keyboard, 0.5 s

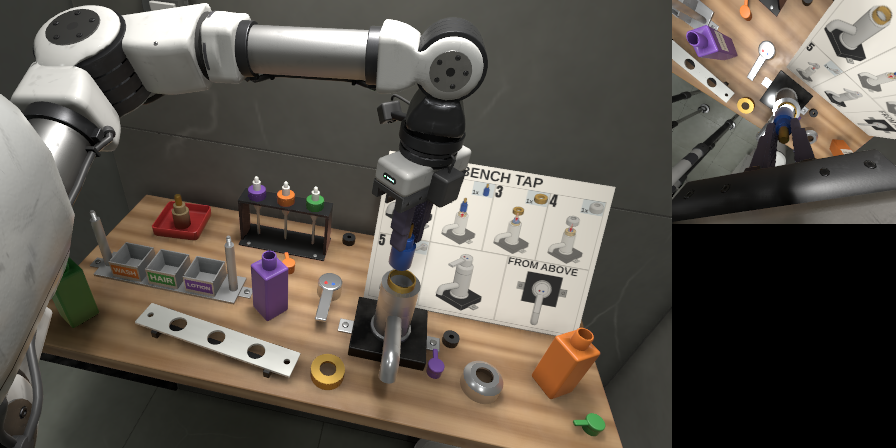R 118 353 429, -1 100 0, 77 0 64, 20. Base. Camera 557, 5 62 78, 100 -8 0

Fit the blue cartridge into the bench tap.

> d4 f14 s3 q2 x20
